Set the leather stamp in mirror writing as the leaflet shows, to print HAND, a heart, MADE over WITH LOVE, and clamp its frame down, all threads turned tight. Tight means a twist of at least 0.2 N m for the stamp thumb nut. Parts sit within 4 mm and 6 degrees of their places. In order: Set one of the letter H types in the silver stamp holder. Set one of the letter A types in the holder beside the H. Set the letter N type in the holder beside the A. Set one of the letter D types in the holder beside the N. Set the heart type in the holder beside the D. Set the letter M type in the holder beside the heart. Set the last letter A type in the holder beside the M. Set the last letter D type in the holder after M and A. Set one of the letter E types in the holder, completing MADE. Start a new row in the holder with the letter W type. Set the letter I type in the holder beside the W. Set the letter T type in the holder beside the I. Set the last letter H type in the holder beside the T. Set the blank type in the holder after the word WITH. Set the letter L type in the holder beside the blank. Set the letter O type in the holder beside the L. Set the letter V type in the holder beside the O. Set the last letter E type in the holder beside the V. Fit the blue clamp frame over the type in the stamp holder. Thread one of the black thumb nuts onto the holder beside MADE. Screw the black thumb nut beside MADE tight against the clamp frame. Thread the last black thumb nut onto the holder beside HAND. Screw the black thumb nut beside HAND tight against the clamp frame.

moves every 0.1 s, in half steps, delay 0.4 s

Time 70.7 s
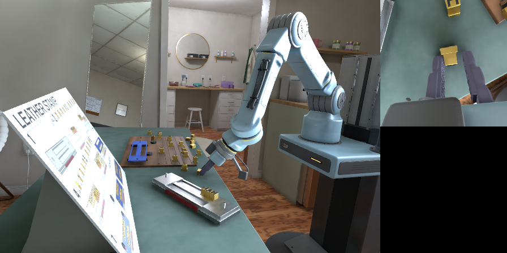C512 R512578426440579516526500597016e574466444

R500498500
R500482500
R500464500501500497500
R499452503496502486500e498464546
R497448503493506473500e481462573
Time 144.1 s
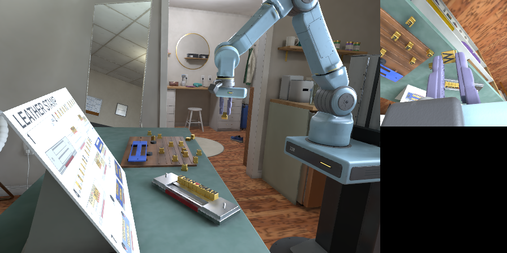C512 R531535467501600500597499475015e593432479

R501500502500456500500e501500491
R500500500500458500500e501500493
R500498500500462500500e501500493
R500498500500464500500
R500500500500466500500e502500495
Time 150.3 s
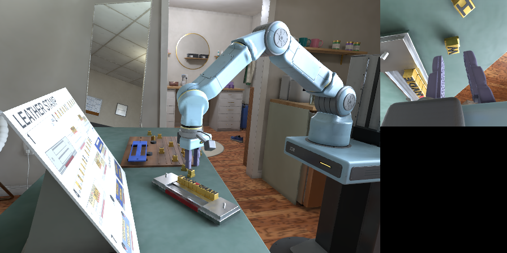C512 R503571421500600500568500573025e563472449

R502514504500502500500
R502526506500504500500
R502528506
R502522504500500500475
R501512502
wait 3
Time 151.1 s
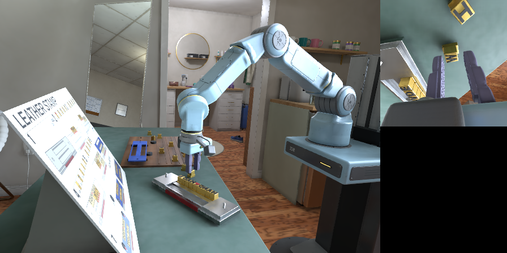C512 R503575421500600500570500572025e561474449

hold
R500498500
R500482500
R500462500
R500430496500492500500
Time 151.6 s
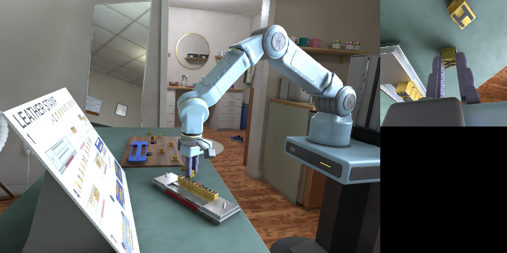C512 R503577422500600500569500572015e561475449

R502414490501480497500
R503436481502458499500
R505476472500438500500
R506500467499430498500
R506500467499430498500
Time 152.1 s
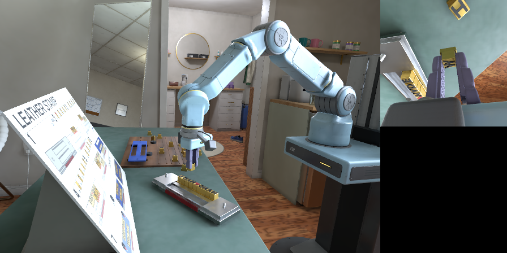C512 R503566421500600500566500575015e565467451

R505500465500430500500e491510504
R508500466500432500500
R508500466498430501500
R508500466498430501500
R506500467500430500500
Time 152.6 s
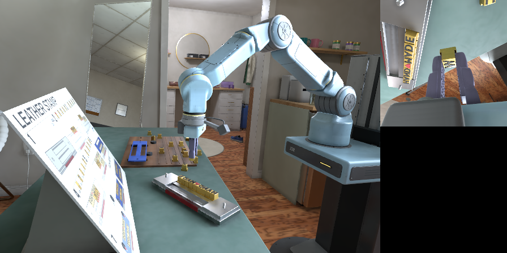C512 R505560413500600500514500599015e564468451

R506500467500430500500
R506500467500430500500
R506500469500430500500
R506500467500430500500
R508500466500430500500
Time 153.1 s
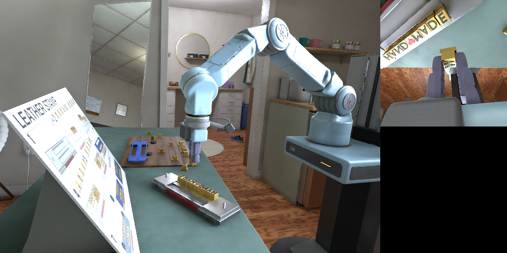C512 R507560404500600500450500586015e562471450

R508500466499430498500
R506500467499430498500
R506500467500430500500
R508500466500430500500
R508500466500430500500
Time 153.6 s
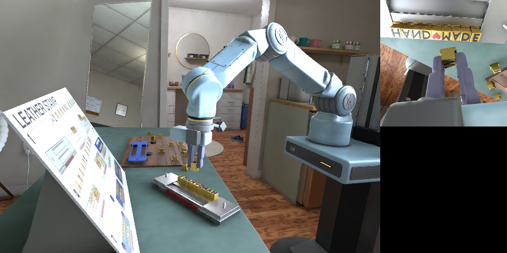C512 R508560395499600500407499537015e561476447

R506500467498430501500
R506500469500432500500
R505504472500436500500
R505524476499450498500
R503544486499466498500
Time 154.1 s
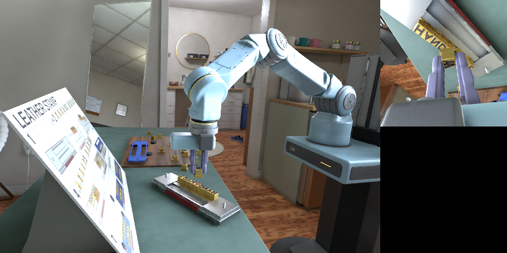C512 R510560386500600500404500472015e561481443

R501544493500482500500e488532498
R501532497
R500514500
hold
hold
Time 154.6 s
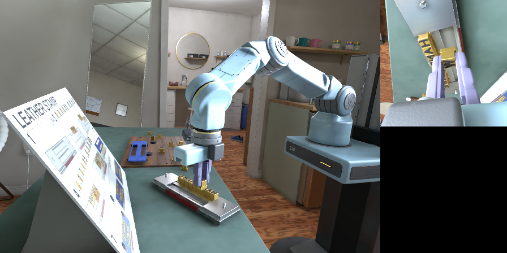C512 R511566380500600500427500432015e559488440

hold
hold
R500500500
R501504497
R506512493
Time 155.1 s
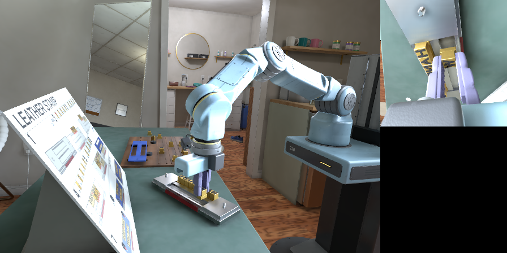C512 R511569380500600500427500431015e559490440

R508516492
R505516496
R502512499
R502510499
R503508497
R505506496500498500500
R505504496
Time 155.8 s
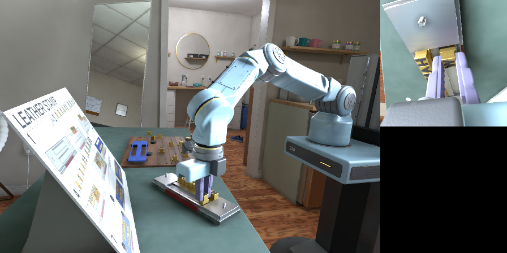C512 R512572379500600500427500431015e559491439

hold
hold
R502504499499500498510
R502504499499500498506
hold
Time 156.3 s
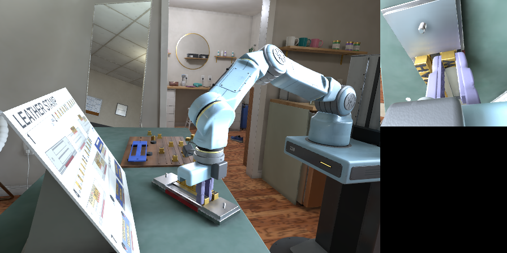C512 R513573379499600500428500431015e559492439

hold
R500496500
R500490500
R501480502
R501472502
R498460516500502500500
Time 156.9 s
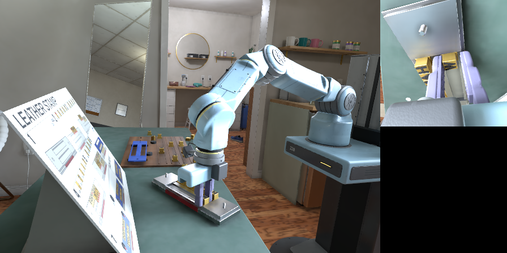C512 R513574378500600500428500431021e559492439

R493450544500506500500
R488456579500510500500
R484478607500514500500
R483496620500516500500
R481500625500516500500
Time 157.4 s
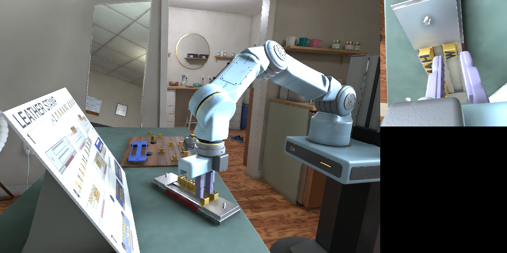C512 R513566381500600500427500432021e559484443

R483500624502516499500
R483500624502516499500e496474588
R482500623499514498504e498478588
R481500625499514498500e502480582
R481500625500516500500e505480578
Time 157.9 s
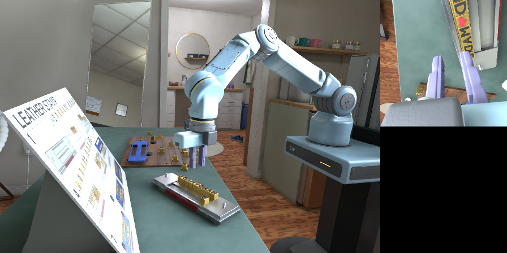C512 R509562411499600500419499442021e558471466

R482500623500516500500e508486575
R480500623500516500500e510490574
R481500625500516500500
R480500623500516500500
R482500623500516500500
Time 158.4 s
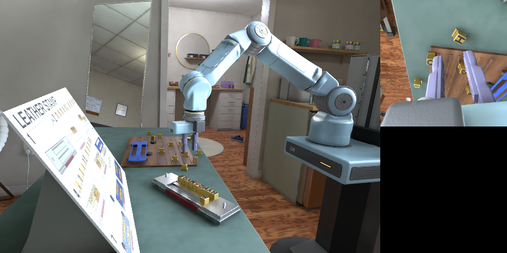C512 R504562445500600500411500454025e558466488

R481500621502514499500
R483502618502514499500
R485514598500512500500
R489532572500510500500
R493540540
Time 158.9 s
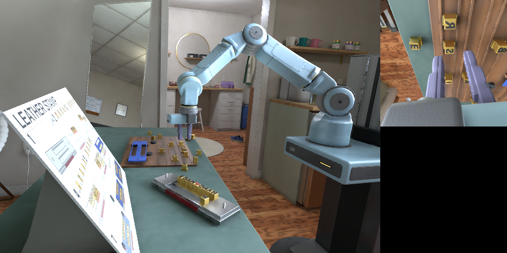C512 R499562479500600499405500468025e561465507

R496534517500502500500
R500520504
R500508500
hold
hold
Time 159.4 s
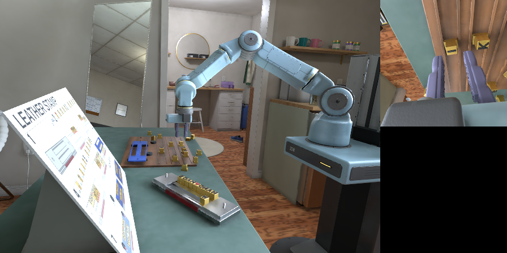C512 R496569498500600500403500476025e560471515

R497508499
R496518500
R496522500
R498516501500500500475
R500508500
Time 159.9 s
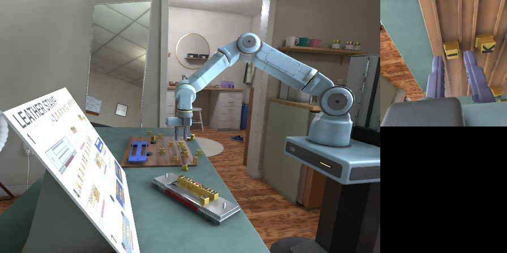C512 R496571499500600500403500476025e559472515

R500504500
hold
hold
hold
R501498502
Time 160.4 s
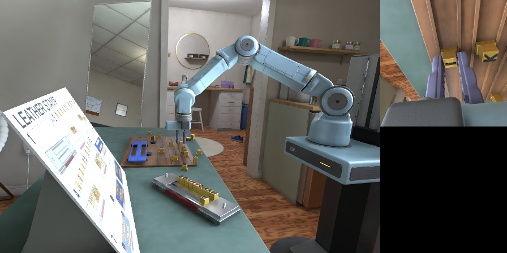C512 R495574499500600500403500476016e558474515

R501484502
R501464497
R503438481500498500500
R503424462500494500500e521456483
R508446425500490500500e509466466
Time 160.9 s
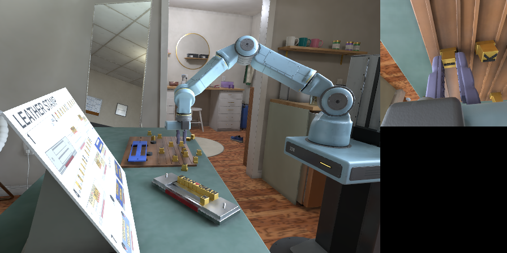C512 R495573499500600500403500476015e559473515

R511480393500486500500e495484448
R514498375502484499500e488494436
R516500374500484500500
R516500378500484500500
R515500376500484500500
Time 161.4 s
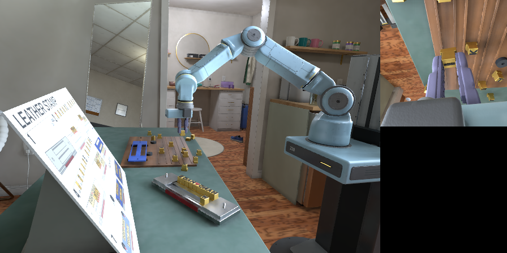C512 R497560483500600499405500470015e561465508

R514500375500484500500
R515500376500484500500
R515500376498484501500
R515498376498484501500
R513500377500484500500
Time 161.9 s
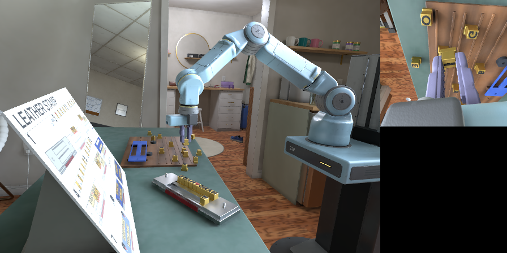C512 R501560449500600500410500455015e558466488

R514502375500484500500
R515500376501484502500
R515500376501484502500e504542416
R514502379500484500500
R512508389500486500500
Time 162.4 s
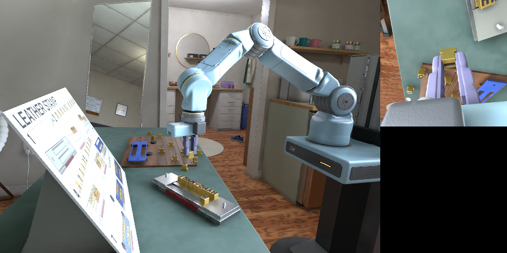C512 R505560416500600500418500443015e557472466

R511526417498490501500
R507544449498494501500
R500540480
R500528494500498500500
R500514500
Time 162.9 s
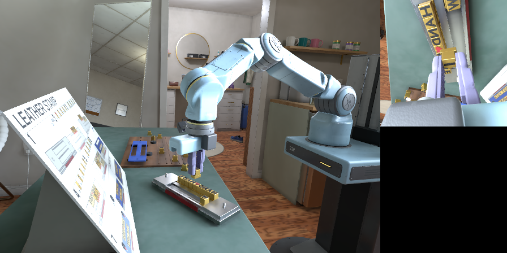C512 R509563386500600500427500432015e559485444

hold
hold
hold
hold
hold
